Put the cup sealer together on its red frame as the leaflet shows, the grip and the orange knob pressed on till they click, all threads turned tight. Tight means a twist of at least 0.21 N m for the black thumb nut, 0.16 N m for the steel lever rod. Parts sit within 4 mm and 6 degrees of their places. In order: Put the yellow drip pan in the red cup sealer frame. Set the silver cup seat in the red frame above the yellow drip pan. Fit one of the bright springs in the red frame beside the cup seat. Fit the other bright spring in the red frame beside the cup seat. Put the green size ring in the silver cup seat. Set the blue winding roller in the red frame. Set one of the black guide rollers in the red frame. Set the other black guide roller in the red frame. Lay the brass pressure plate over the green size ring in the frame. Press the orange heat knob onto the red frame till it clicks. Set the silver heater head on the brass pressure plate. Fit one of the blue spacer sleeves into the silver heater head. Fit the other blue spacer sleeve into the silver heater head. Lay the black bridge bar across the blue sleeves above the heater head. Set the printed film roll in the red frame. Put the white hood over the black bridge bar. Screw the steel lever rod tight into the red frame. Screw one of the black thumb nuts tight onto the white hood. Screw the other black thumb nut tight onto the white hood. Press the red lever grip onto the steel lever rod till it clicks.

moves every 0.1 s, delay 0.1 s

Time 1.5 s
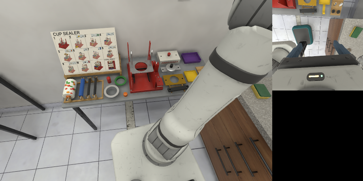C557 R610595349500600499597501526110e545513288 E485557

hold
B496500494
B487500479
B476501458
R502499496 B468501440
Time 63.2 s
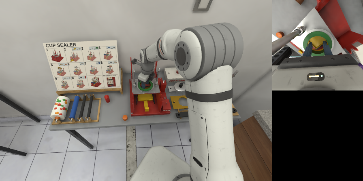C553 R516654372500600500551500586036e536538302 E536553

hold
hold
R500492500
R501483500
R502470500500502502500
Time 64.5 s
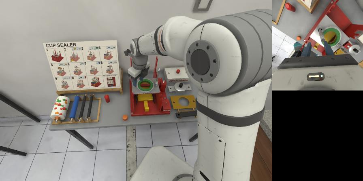C553 R502634360498600504569499572044e535527286 E536553

R449505482501514499500
R447510487500513500500
R446514490499512501500
R447516492498512501500
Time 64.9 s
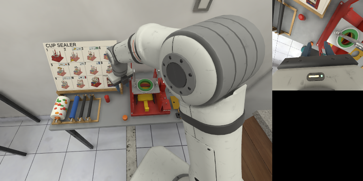C553 R481636353500600505581497558044e525528283 E536553

R448517493498512500500
R448517494498512500500
R447517494498512501500
R447517493499511501500
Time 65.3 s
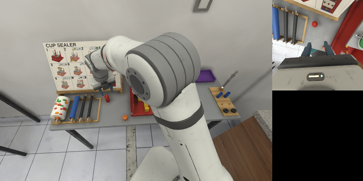C553 R459643350501600503590498543044e512536287 E536553

R447517493499511501500
R448517493499511501500
R448518494499511501500
R448517494499511501500
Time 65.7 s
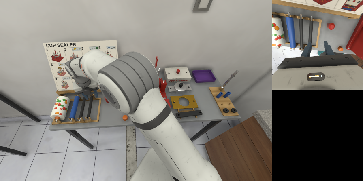C553 R437651347501600501596499528044e499547290 E536553

R447517494500510501500
R449516494500510501500
R452516494500510501500
R463512495499508501500
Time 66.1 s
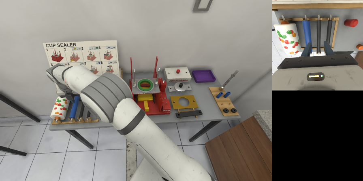C553 R416658344501600500599499513044e485562291 E536553

R476508497500505501500
R489503499500502501500
hold
hold
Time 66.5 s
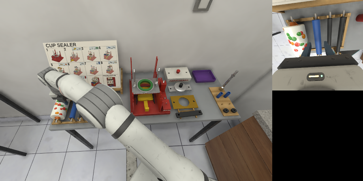C553 R407661343500600500600500507044e479573291 E536553

hold
R501508501
R502517501
R502526501
R501527500
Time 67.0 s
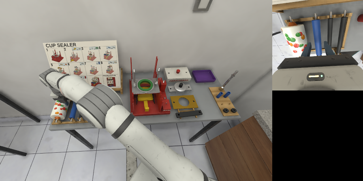C553 R407664343500600500600500507044e478574292 E536553

R500522500
R500513500
R500505500
hold
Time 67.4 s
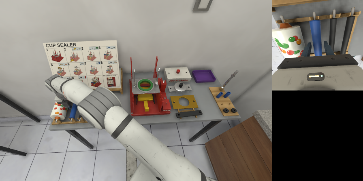C553 R407673343500600500600500507044e477579293 E536553

hold
R500500500500500500473
hold
hold
hold
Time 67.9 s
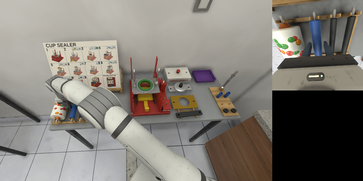C553 R407673343500600500600500507037e477579293 E536553

R500499500
hold
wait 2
R500491500
R502482500500501500500
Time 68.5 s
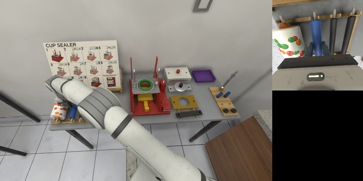C553 R407673343500600500600500507029e477579293 E536553

R507472500500503500500
R515469501500507500500
R527471501500512500500
R538477500500517500500
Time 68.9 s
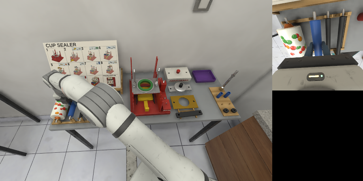C553 R410664344500600500600500502029e480571292 E536553

R545481499500520500500
R548482497500520500500
R550483497500520499500
R551483497500520499500
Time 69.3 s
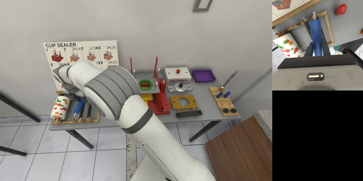C553 R425656344500600501598501479029e491554290 E536553

R551484497500520500500
R551485497500520500500
R550485497500520499500
R550485497500520499500
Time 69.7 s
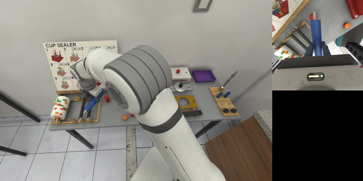C553 R449649342500600501586501449029e504540286 E536553

R551485497500520499500
R552486498500520500500
R551487498499520500500
R551489498499520500500
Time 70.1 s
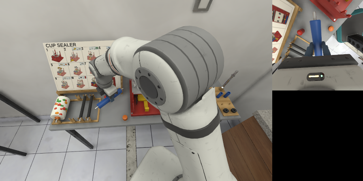C553 R470643341500600501568501426029e517530281 E536553

R551491498500520500500
R551493499500520500500
R552495499499520500500
R552498499499520500500
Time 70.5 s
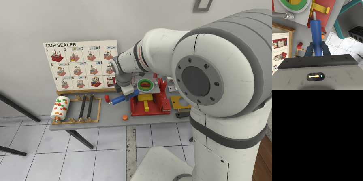C553 R491639341500600501543501410029e529523277 E536553

R551502499500520500500
R548507499500519500500
R537510499500515499500
R524511500500510499500
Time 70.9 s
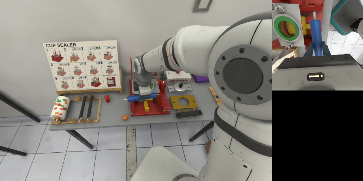C553 R512640340499600500516500401029e539520274 E536553

R511507500
hold
hold
hold
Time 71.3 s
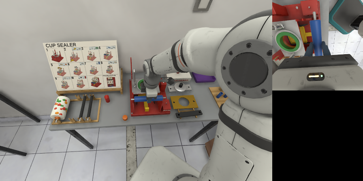C553 R519643340500600500507500400029e540520275 E536553

hold
R500504500
R500508500
R500511500
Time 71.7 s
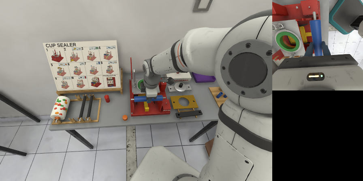C553 R519643340500600500507500400029e540521276 E536553

R500512500
R500511499
R499511500
R500510500
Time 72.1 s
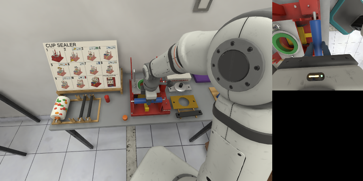C553 R519648340500600500507500400029e539522279 E536553

R500508500
R500504500
hold
hold
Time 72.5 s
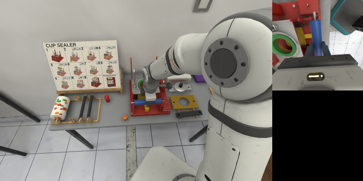C553 R519651340500600500507500400029e538523281 E536553

hold
R500500500500500500500
hold
hold
hold
R500500500500500500511
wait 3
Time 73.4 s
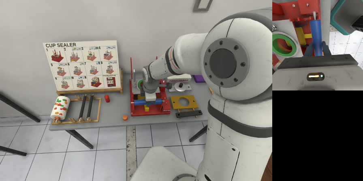C553 R518651340500600500507500400036e538523281 E536553

hold
hold
R500493500
R500485500
R497476500500499501500
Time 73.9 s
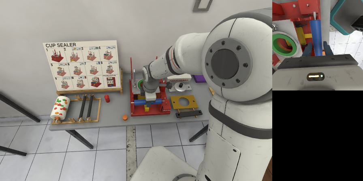C553 R518650340500600500507500400040e539523280 E536553

R492474499500496500492
R483479500500491500500
R474487501500487500500
R466495502499483500500
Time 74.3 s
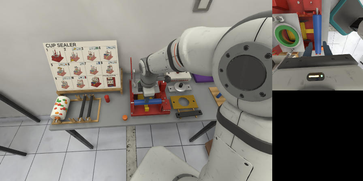C553 R514641340500600500516500401032e539520275 E536553

R460499502499482500500
R457502502500481500500
R457503502500481500500
R458506502500481500500
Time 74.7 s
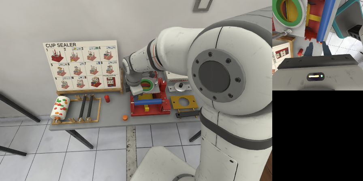C553 R499640341500600500538499407032e533523277 E536553

R458508502500481501500
R458510502500481501500
R459510502500481500500
R459511502500482500500
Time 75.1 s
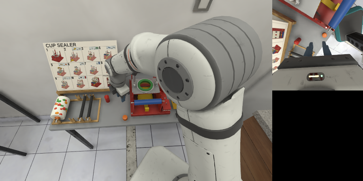C553 R480644342500600499564499423032e523527281 E536553

R459511502501482501500
R459511502501481501500
R458511502500481500500
R458512502500481500500
